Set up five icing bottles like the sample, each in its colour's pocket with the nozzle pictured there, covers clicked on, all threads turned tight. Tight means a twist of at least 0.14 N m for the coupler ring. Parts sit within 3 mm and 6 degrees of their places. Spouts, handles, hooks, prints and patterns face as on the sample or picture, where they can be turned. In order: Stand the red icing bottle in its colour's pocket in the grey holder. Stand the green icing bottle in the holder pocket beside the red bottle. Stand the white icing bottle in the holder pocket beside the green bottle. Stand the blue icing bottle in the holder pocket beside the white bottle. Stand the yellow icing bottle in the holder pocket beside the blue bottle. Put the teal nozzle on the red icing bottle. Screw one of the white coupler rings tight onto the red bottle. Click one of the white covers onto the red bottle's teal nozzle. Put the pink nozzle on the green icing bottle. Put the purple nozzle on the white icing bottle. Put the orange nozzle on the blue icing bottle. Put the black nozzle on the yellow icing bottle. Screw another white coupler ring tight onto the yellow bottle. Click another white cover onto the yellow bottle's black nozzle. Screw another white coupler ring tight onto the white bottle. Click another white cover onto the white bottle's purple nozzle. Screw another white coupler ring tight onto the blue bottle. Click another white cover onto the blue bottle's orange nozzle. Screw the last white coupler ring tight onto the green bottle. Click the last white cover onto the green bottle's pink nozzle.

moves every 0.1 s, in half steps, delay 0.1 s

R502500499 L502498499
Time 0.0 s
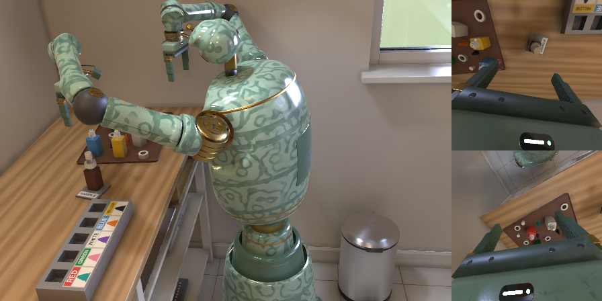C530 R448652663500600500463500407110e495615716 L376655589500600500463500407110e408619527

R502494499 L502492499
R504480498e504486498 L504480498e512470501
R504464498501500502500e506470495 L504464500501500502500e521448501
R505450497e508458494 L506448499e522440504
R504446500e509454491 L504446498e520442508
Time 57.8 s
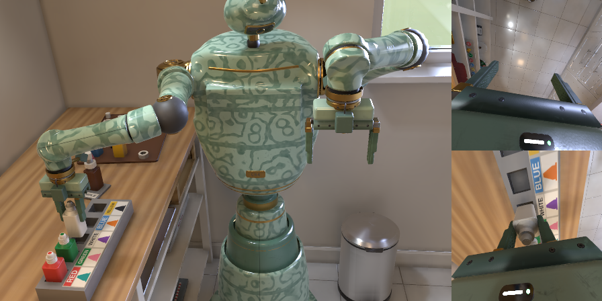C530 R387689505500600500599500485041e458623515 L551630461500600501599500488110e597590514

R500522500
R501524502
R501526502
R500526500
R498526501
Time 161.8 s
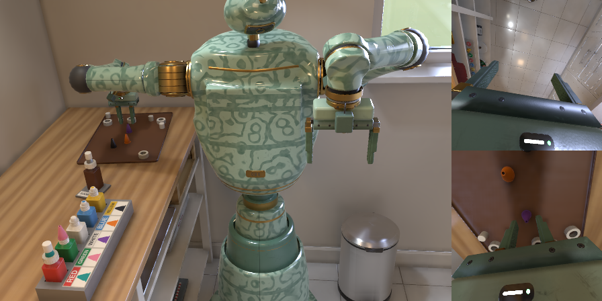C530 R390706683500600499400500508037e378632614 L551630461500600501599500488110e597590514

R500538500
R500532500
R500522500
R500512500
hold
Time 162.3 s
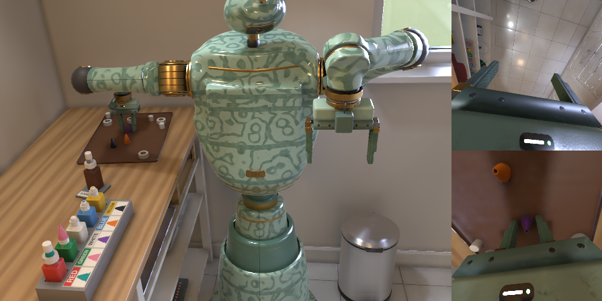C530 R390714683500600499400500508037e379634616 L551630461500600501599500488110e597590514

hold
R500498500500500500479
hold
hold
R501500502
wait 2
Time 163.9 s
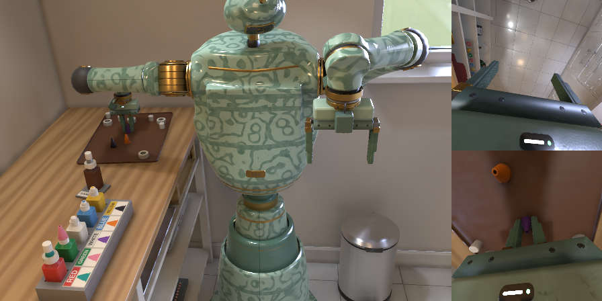C530 R390714682500600499400500508020e379634616 L551630461500600501599500488110e597590514

R495450482
R490436464
R481442438500498500500
R474456419500496500500
R470464407499496498500
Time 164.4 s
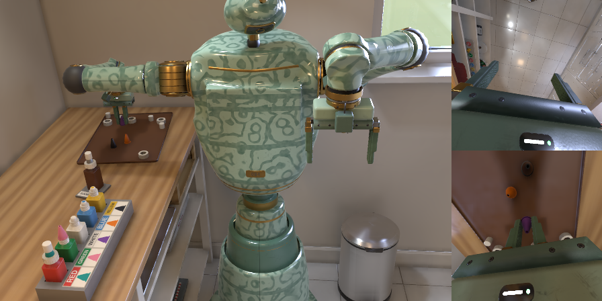C530 R387701672499600500400499507020e376629605 L551630461500600501599500488110e597590514

R470466403
R469468401499496498500
R468468399
R470468399497496499500e524474404
R469468401e531478407
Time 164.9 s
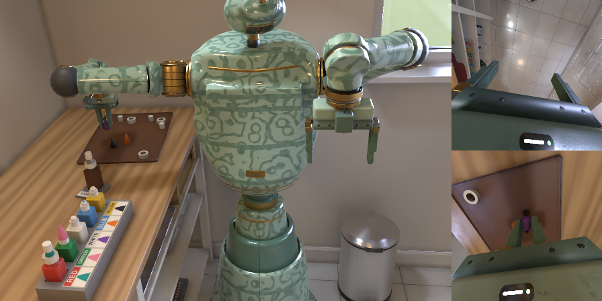C530 R377691643500600500400500504020e379619572 L551630461500600501599500488110e597590514

R471468400500496500500
R474468398500496500500
R476470398
R480474397497498499500
R485476397497496499500
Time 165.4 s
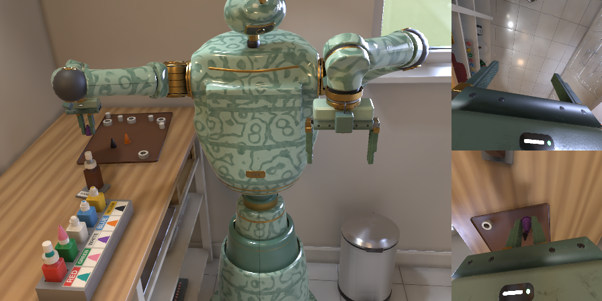C530 R370683618500600500400500501020e389613552 L551630461500600501599500488110e597590514

R489478397498496501500
R495480395500496500500
R498484393499496498500
R503486393497496499500
R505488393498496501500
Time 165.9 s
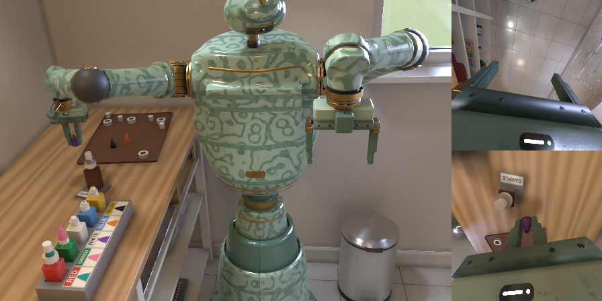C530 R368678589500600500400500498020e408607533 L551630461500600501599500488110e597590514

R511490395
R517494394499496498500
R521496394
R522498396498496501500
R528500398498496501500
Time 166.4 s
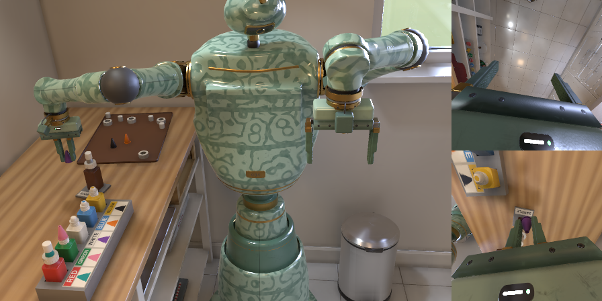C530 R371676560500600500400500495020e429605523 L551630461500600501599500488110e597590514

R530502398
R530502398499498498500
R530502398499496498500
R532502397497496499500
R532502397498496501500
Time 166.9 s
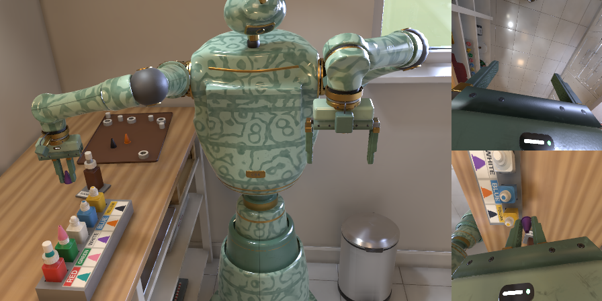C530 R379677531500600500400500492020e447605519 L551630461500600501599500488110e597590514

R531502403
R526504412499496498500
R522512430
R516520449
R508526473
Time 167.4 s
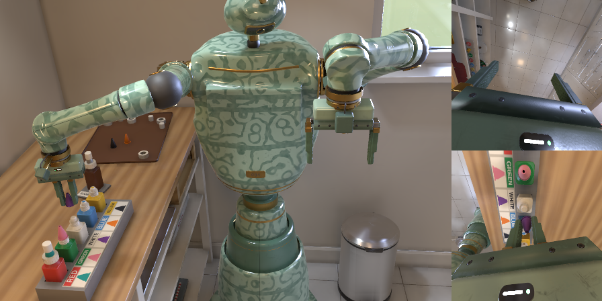C530 R386679508500600501401500489020e456607518 L551630461500600501599500488110e597590514

R502526490
R499516498
R500506500
hold
R501500502
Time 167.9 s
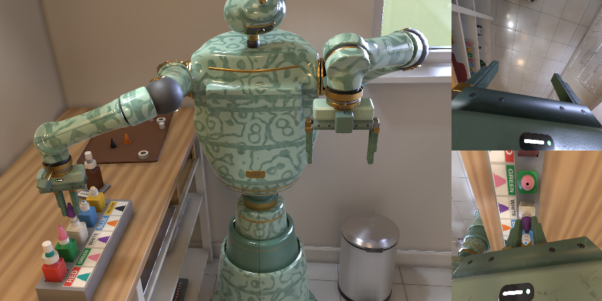C530 R386684505500600500401500489020e456611517 L551630461500600501599500488110e597590514

hold
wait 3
R499504503
R499510503
R499514503
R501514502
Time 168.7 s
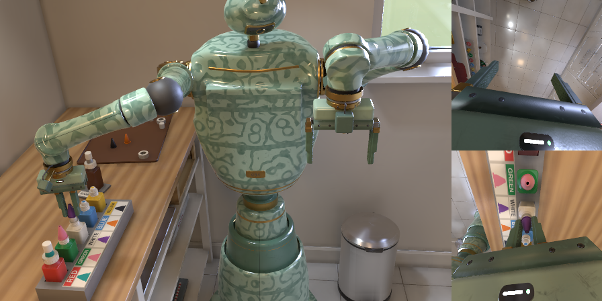C530 R386685505500600500401500489020e456611517 L551630461500600501599500488110e597590514

R500512500
R500510500
R499506503
R499504503498500501513
hold
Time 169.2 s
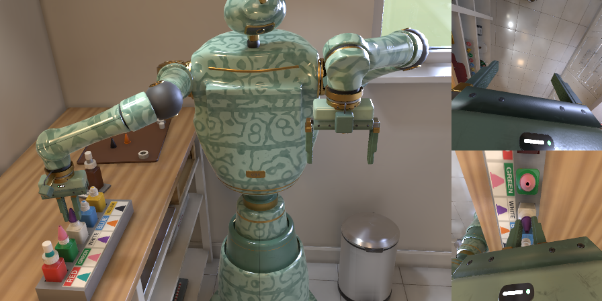C530 R386689505500600500401500489020e455613516 L551630461500600501599500488110e597590514

hold
hold
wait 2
R500484500
R501468502
R498448510
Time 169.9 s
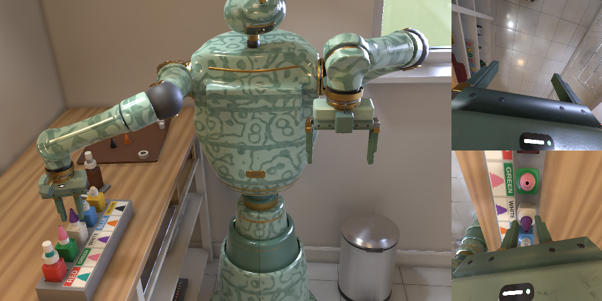C530 R386688505500600499401500489033e456613517 L551630461500600501599500488110e597590514

R494432519
R489436540
R480454562502498499500
R475476581
R472494589
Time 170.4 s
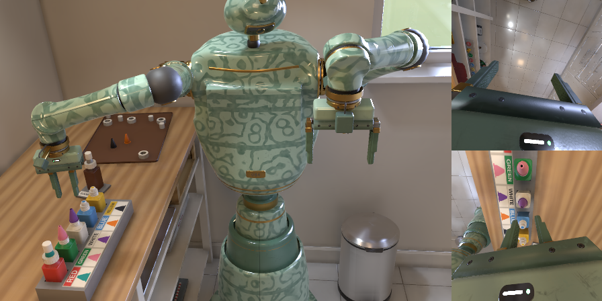C530 R384673513500600499401500488033e455604519 L551630461500600501599500488110e597590514

R470504594
R469506600501498502504
R469506604
R469504604
R468504603
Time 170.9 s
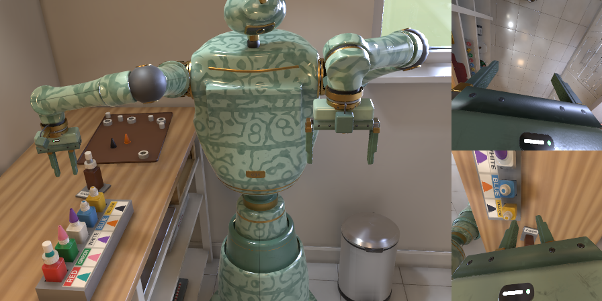C530 R376673542500600499401500487037e441604520 L551630461500600501599500488110e597590514

R468506603
R470508603
R473508604501498502500
R478508604
R482510604
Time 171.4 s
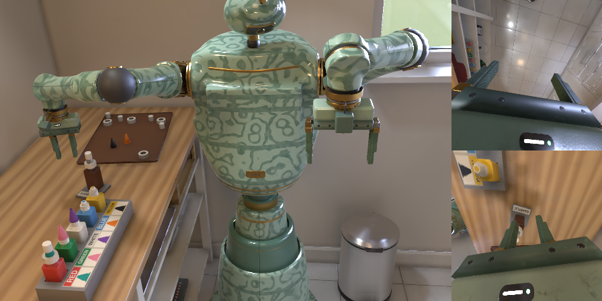C530 R369675568500600499401500486037e425605524 L551630461500600501599500488110e597590514

R489512605502498499500
R496516604
R503518605
R508520606501500502500
R515522603
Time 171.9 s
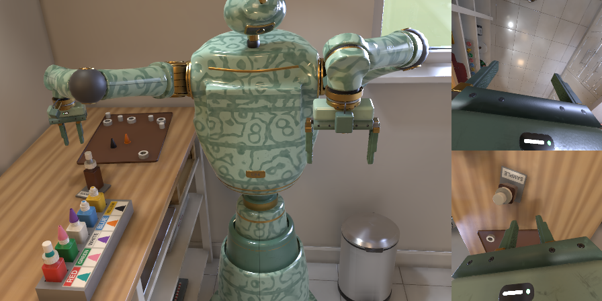C530 R367680599500600499401500485037e400609539 L551630461500600501599500488110e597590514

R523524601
R529526598502498499500
R535526597
R540528594
R544530592501498502500
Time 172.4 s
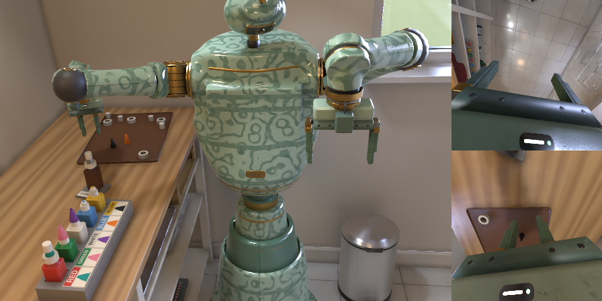C530 R374686623500600499401500484037e387614554 L551630461500600501599500488110e597590514

R544530592
R545530591
R544530590
R542530584
R534534570
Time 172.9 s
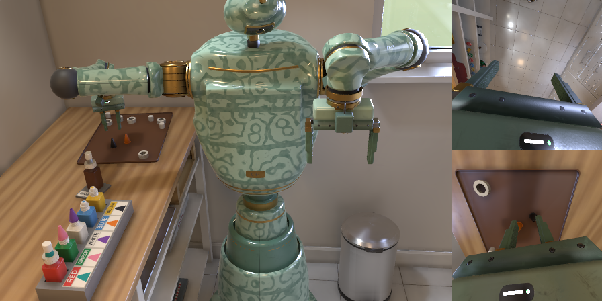C530 R386694648500600499401500483037e377622579 L551630461500600501599500488110e597590514

R525536552
R513532529
R506526511
R502516504
R500506500
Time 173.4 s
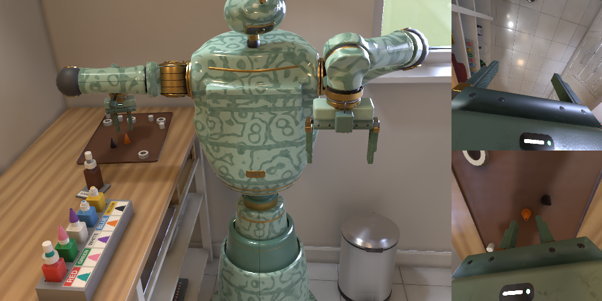C530 R392703660500600499401500483037e375626593 L551630461500600501599500488110e597590514

hold
R500500500500498500500
hold
hold
hold
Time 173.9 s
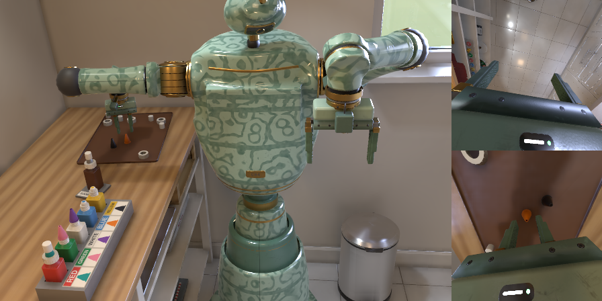C530 R392704660500600500402500482037e375626594 L551630461500600501599500488110e597590514

R500510500
R500524500
R501536502
R501542502
R500534500
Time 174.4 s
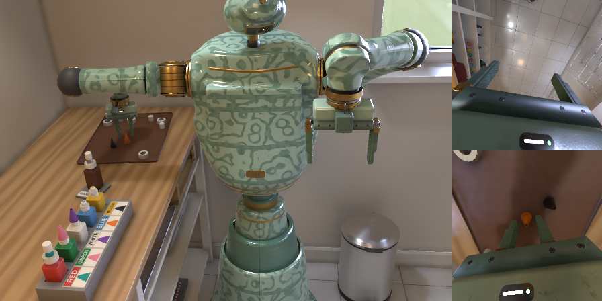C530 R392711660500600499402500482037e375627596 L551630461500600501599500488110e597590514

R500522500
R500512500
hold
hold
R500498500500500500479
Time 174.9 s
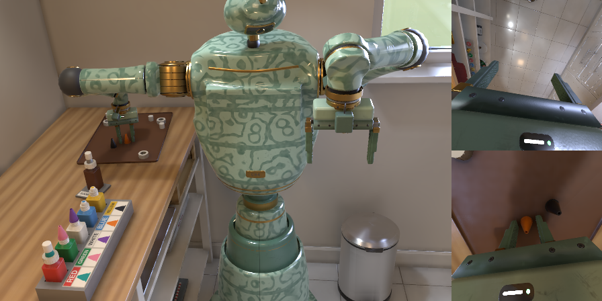C530 R392715660500600500402500482037e375628597 L551630461500600501599500488110e597590514

hold
hold
hold
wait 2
R500486500
R498470496
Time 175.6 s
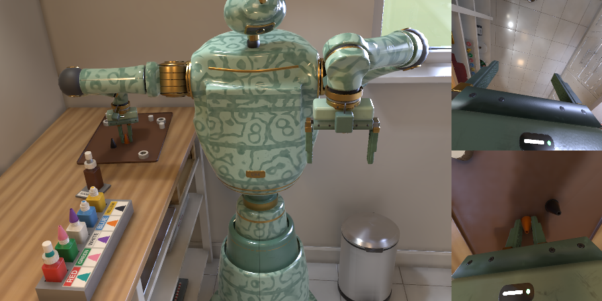C530 R392714660500600500402500482020e375628597 L551630461500600501599500488110e597590514

R492450484
R484436465
R473438440500498500500
R464450422500496500500
R457458414499496498500
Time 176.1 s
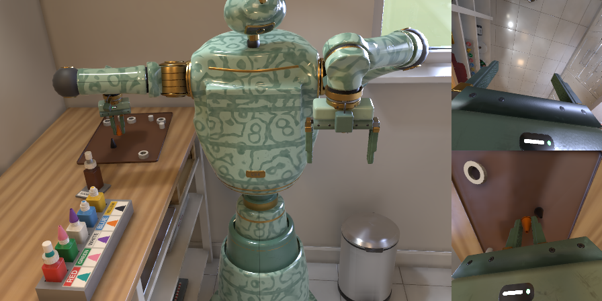C530 R387700650499600501402500481020e376623585 L551630461500600501599500488110e597590514

R456458410497496499500
R457458409498494501500e536474409
R458458411e541474415
R460460410499496498500e546476420
R463462407497496499500
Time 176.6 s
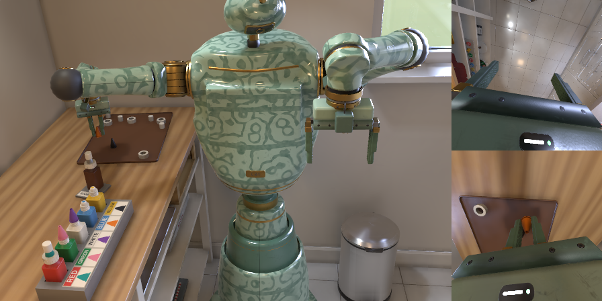C530 R374687623500600500403500477020e387614554 L551630461500600501599500488110e597590514

R469464406498496501500
R476466402498494501500
R483470398500494500500
R488474396500496500500
R497478395497496499500
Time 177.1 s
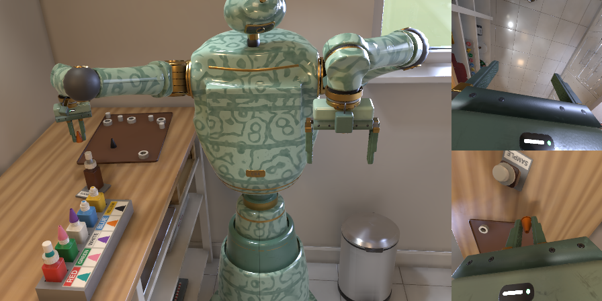C530 R368680599500600501404500473020e401608539 L551630461500600501599500488110e597590514

R506482395497496499500
R515486395500496500500
R522490396500494500500
R528494398
R533500399497496499500
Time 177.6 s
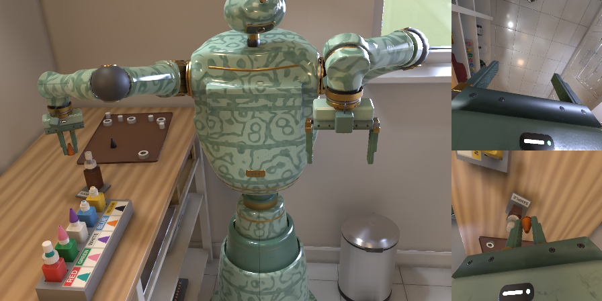C530 R371676570500600501405500469020e423604525 L551630461500600501599500488110e597590514

R539502401497496499500
R541502402497496499500
R543504401500496500500
R543504401500496500500
R541504406497496499500
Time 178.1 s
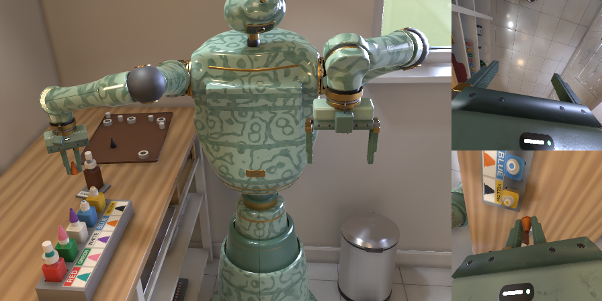C530 R381677542499600501406500465020e446604519 L551630461500600501599500488110e597590514

R536504413497496499500
R529512431499496498500
R522522450
R513528473
R504526491
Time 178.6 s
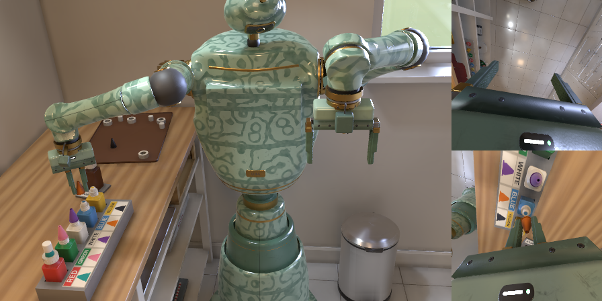C530 R389681523500600500407500463020e458606519 L551630461500600501599500488110e597590514

R500516500
R498506501
hold
hold
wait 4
R503504501
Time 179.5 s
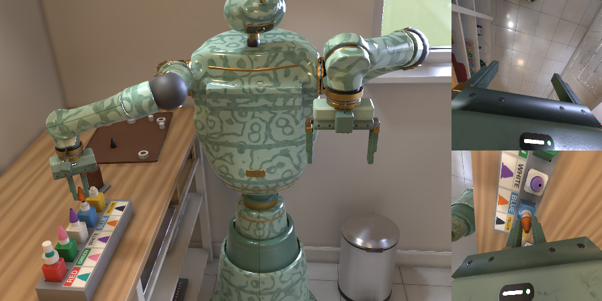C530 R389684522500600500407500463020e458608518 L551630461500600501599500488110e597590514

R504512500
R503516501
R500516500
R500514500
R501512502
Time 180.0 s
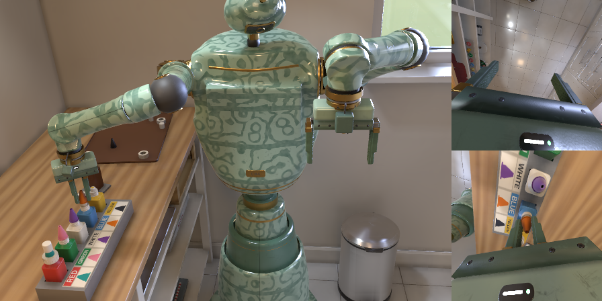C530 R389687522500600500407500463020e458610517 L551630461500600501599500488110e597590514

R501508502
R500502500500500500513
R500500500
hold
hold
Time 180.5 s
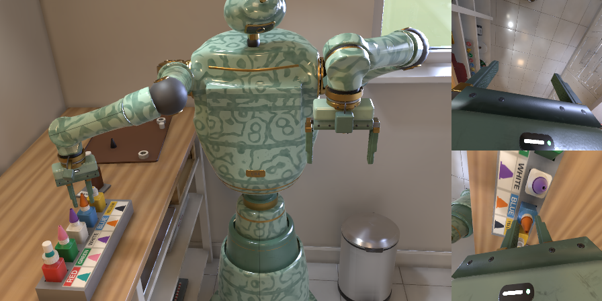C530 R389689522500600500407500463033e458611517 L551630461500600501599500488110e597590514

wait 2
R501484502
R499466503
R496444509
R491430523
R480436544
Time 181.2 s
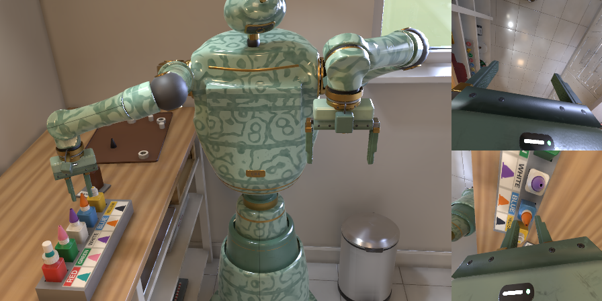C530 R389682523500600500407500463033e459607518 L551630461500600501599500488110e597590514

R472456567500498500500
R465480584
R458498592500498500504
R456504597
R456506602501500502500
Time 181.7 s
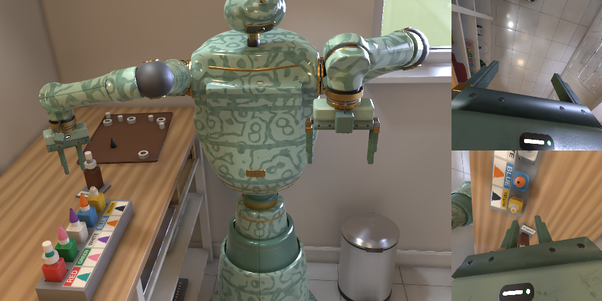C530 R381672541500600499408500462037e449601520 L551630461500600501599500488110e597590514

R460508604
R461508606501498502500
R466510608
R472514607
R479516608
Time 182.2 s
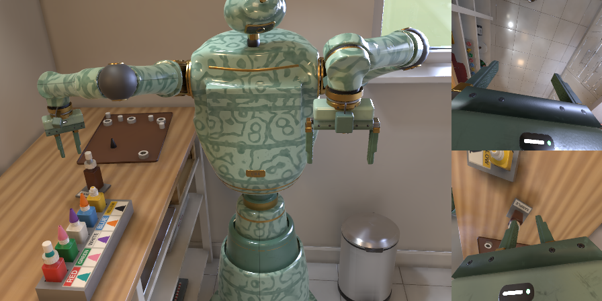C530 R371675573500600499408500461037e421604527 L551630461500600501599500488110e597590514

R485518609503498501500
R491522608
R498526609
R505528608
R511530607500498500500
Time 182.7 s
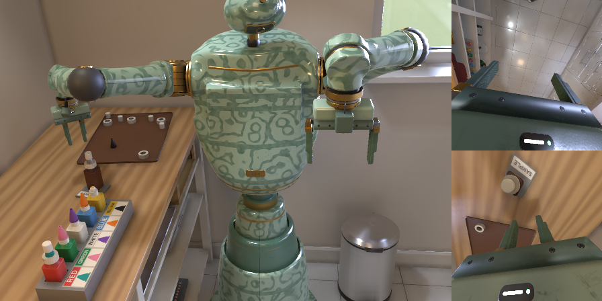C530 R368680599500600500409500460037e402608538 L551630461500600501599500488110e597590514

R517532606
R522532603
R524534602
R526534602
R526534602501498502500
